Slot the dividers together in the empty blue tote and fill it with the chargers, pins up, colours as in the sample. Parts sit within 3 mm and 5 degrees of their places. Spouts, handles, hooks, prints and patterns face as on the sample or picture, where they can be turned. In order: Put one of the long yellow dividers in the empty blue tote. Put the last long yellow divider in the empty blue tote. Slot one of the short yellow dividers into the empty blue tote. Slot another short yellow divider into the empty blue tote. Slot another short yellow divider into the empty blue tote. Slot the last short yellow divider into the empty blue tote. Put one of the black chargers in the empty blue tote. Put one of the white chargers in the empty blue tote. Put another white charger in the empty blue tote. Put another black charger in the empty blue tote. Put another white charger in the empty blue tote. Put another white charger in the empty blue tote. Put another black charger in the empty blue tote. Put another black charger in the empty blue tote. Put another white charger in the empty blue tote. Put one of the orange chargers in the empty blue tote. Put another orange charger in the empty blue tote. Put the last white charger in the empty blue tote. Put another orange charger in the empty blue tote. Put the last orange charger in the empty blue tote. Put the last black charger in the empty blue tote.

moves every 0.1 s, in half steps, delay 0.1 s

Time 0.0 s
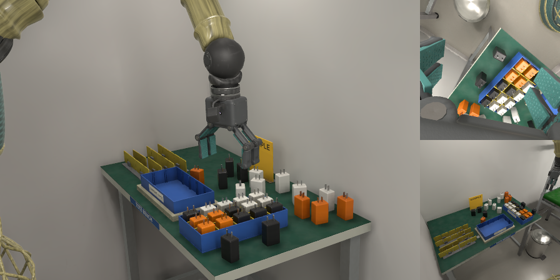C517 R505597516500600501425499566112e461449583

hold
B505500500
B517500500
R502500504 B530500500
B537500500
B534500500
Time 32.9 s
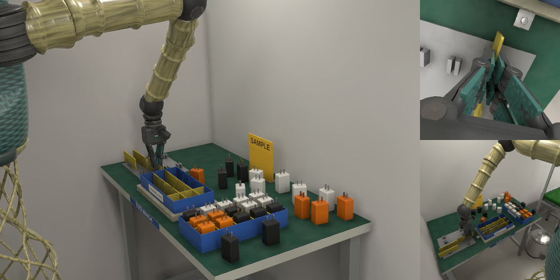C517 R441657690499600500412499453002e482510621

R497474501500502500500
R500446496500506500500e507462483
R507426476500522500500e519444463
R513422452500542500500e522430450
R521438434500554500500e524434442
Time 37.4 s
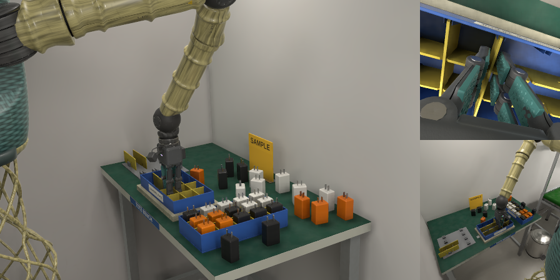C517 R461656627500600500453499588013e504500572

R488458530500490500500
R475470560500480500515
R463482589500466500500
R457492604500452500500e461490609
R455496608500444500500e456498609
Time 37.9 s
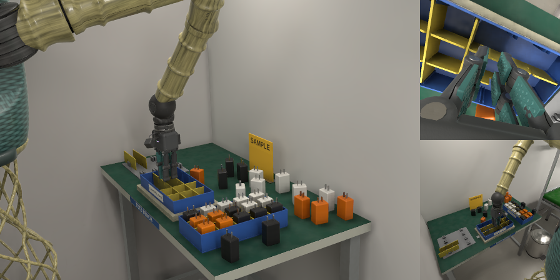C517 R456647639499600501440499580024e500493581

R456498606500440500500e453502602
R457498604500438500500e455504592
R458498603500438500500e460512578
R459498601502436501500e463518569
R458500598502436501500e463522564
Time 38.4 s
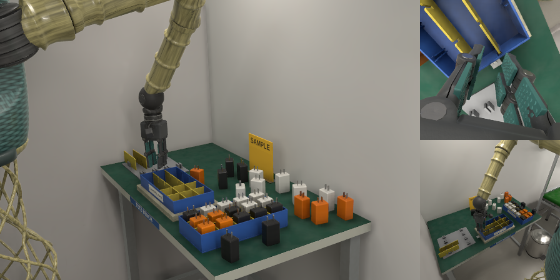C517 R444646668499600500406500535028e488493608

R458500598503438499500e463528562
R457500604503438499500e461530561
R456502606500440500500e463540557
R457502607500444500500e462542554
R461504597503454499500e458538554
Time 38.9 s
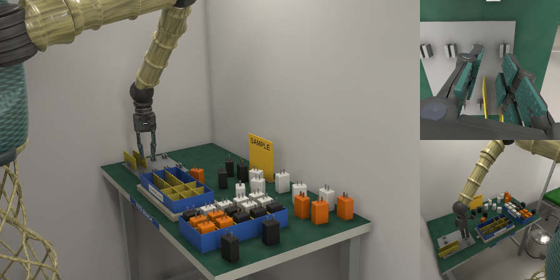C517 R432646696499600500403499476028e477502626

R465506586503464499500e463538545
R473508563503480499500
R483510538502494501500
R495506518
R498502503
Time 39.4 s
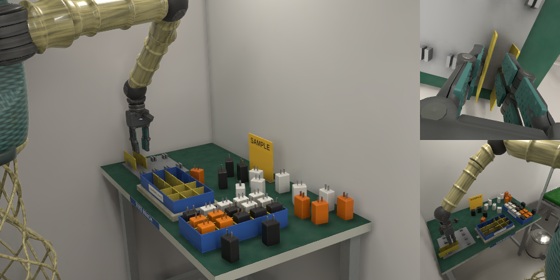C517 R423648716499600500413499451028e468512637

hold
hold
hold
R501522498500498500492
R501542498
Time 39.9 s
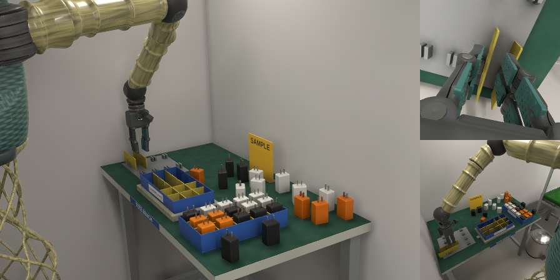C517 R423650717499600500413499450028e467513638

R500542500
R499530502e498526503
R498518499
hold
hold
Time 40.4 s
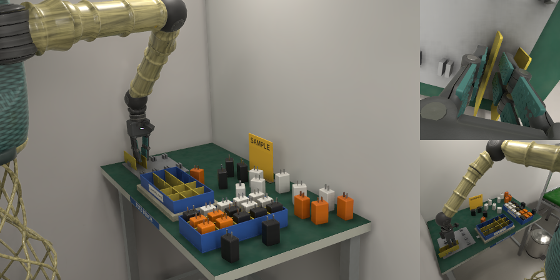C517 R423657717499600500413499450020e467519639

R498498499500500500480
hold
hold
hold
hold
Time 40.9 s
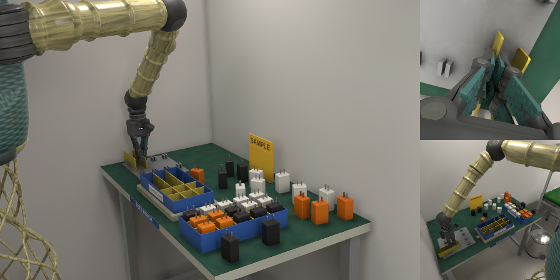C517 R423657717499600500413499450002e467518639

hold
R500472500
R503444495501504498500
R513428468500522500500e523434472
R523432435499540502500e539430451
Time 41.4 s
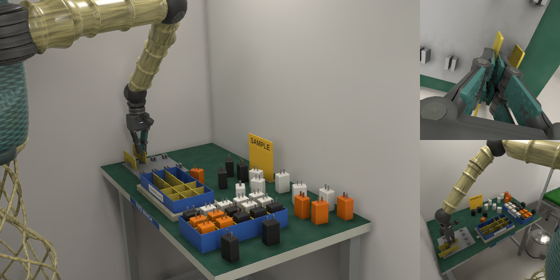C517 R424649716500600501412500453002e467513638

R536448412499554502500e542428443
R541468399497562501500e541438440
R540484398497564501500e538448441
R538494402498566499500e529454450
R537498403498566499500e529464450
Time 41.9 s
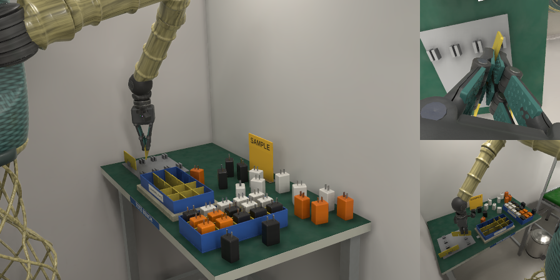C517 R433639691499600501400499505002e478494623

R537500403497566501500
R538500404499566502500
R538502402498566499500e528474442
R538502397498566499500e533480434
R540502394500562500500e534484428
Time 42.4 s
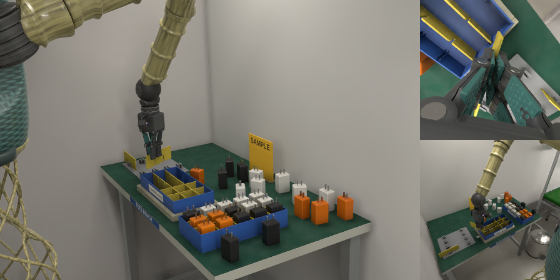C517 R444639664500600501422499563002e485485608

R540504398499554502500e536490424
R534508409497544501500e533500429
R526510434498526499500e526504446
R515510458498510499500
R506506481
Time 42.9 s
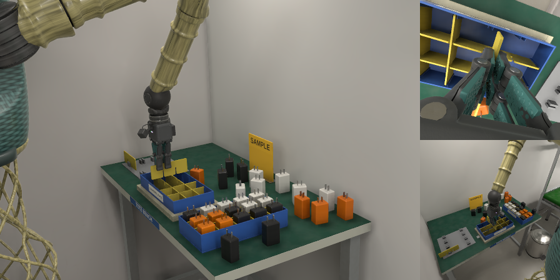C517 R453641641499600501453499588002e495483589

hold
R500500500
hold
hold
hold
R500504500
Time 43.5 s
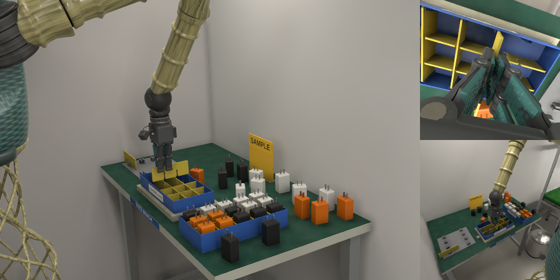C517 R454642639500600500453500588002e495484587

R500510500
R500516500
R500518500
R500524500503500499500
R500530500
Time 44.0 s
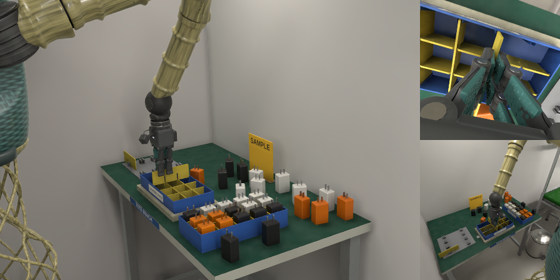C517 R454646639500600501453499588002e496488589

R500538500500500500500
R497544501
R497540501
R498532499
R498518499
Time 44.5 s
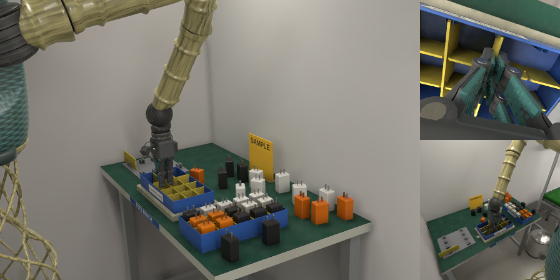C517 R454655639500600501453499588002e497495592

hold
hold
R499502502500500500510
R499502502500500500507
R500500500
